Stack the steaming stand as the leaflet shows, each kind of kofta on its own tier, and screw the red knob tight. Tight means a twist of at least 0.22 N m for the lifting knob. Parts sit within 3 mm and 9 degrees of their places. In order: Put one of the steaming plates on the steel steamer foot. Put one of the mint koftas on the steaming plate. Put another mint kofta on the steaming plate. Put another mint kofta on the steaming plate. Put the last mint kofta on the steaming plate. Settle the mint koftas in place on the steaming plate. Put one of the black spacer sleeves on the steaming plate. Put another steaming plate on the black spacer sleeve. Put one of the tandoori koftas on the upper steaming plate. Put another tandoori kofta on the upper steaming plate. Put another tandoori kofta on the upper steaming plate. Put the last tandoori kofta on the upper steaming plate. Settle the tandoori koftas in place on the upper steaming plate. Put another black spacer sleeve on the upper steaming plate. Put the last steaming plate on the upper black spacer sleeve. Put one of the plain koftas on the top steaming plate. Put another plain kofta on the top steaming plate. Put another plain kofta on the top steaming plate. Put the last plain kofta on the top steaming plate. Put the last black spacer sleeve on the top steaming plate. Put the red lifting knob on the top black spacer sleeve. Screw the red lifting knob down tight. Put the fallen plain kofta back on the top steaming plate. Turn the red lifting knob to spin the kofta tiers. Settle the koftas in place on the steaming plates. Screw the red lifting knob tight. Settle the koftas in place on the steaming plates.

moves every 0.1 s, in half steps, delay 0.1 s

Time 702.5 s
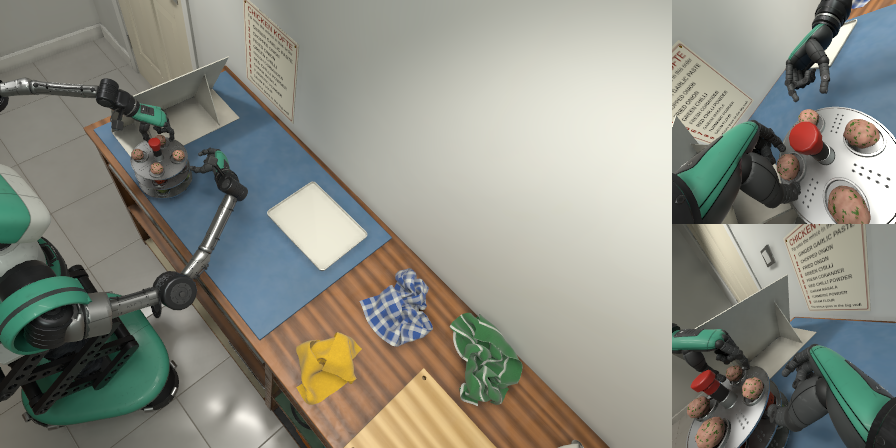C559 R424798479416547527531500595030t515516624i515578626m506543574r490540566l479539559e425800368 L391799498499600500403500476032t515486624i515421626m506457574r490460566l479461559e283752487

hold
hold
hold
hold
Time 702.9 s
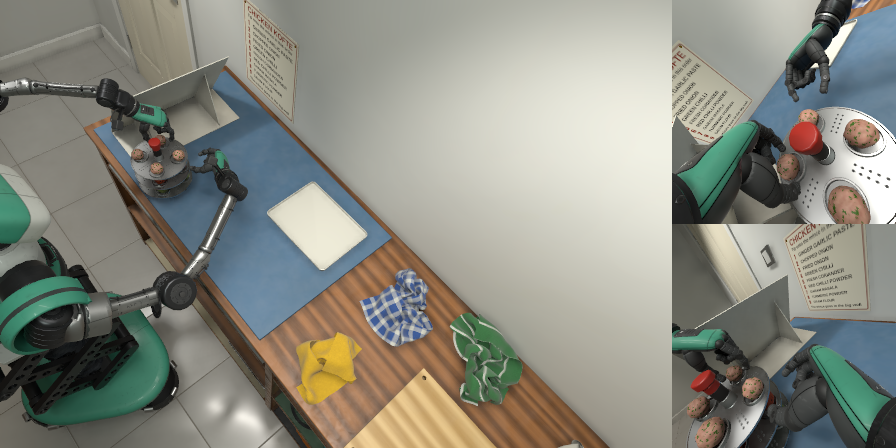C559 R424798479416547527531500595030t515516624i515578626m506543574r490540566l479539559e425800368 L391799498499600500403500476032t515486624i515421626m506457574r490460566l479461559e283752487

hold
hold
hold
hold
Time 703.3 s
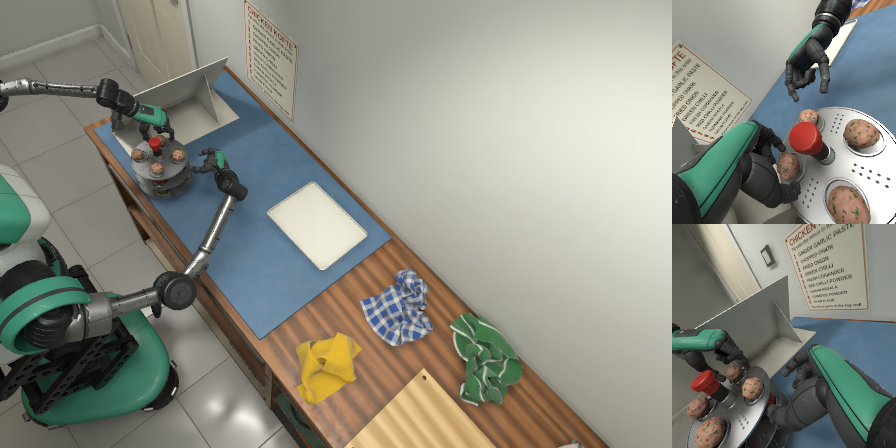C559 R424798479416547527531500595030t515516624i515578626m506543574r490540566l479539559e425800368 L391799498499600500403500476032t515486624i515421626m506457574r490460566l479461559e283752487

hold
hold
hold
hold
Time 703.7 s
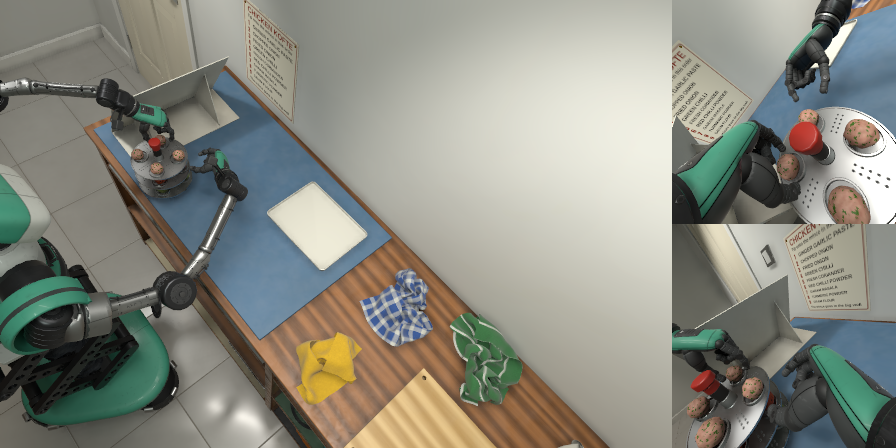C559 R424798479416547527531500595030t515516624i515578626m506543574r490540566l479539559e425800368 L391799498499600500403500476032t515486624i515421626m506457574r490460566l479461559e283752487

hold
hold
hold
hold
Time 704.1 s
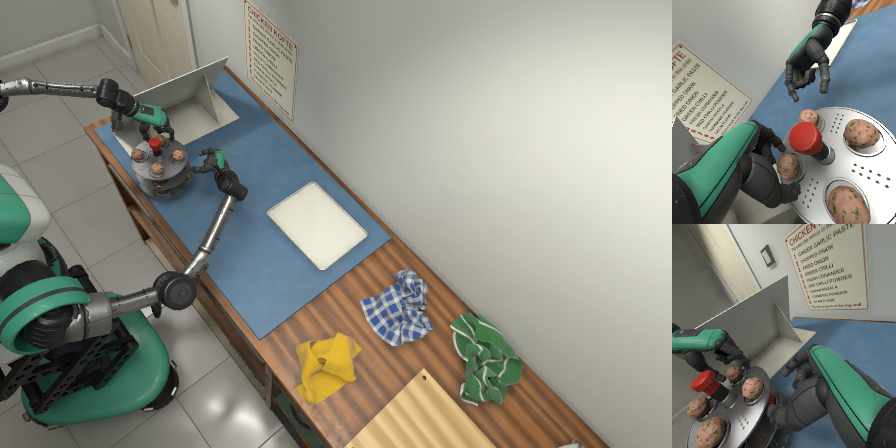C559 R424798479416547527531500595030t515516624i515578626m506543574r490540566l479539559e425800368 L391799498499600500403500476032t515486624i515421626m506457574r490460566l479461559e283752487

hold
hold
hold
hold
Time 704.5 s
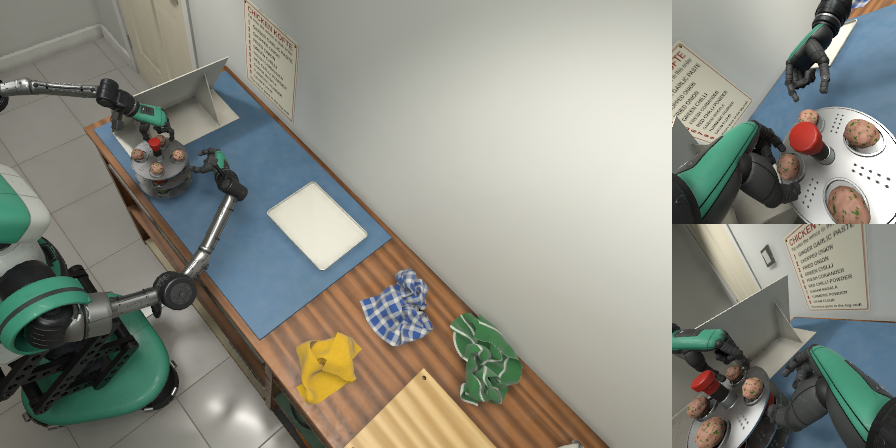C559 R424798479416547527531500595030t515516624i515578626m506543574r490540566l479539559e425800368 L391799498499600500403500476032t515486624i515421626m506457574r490460566l479461559e283752487

hold
hold
hold
hold
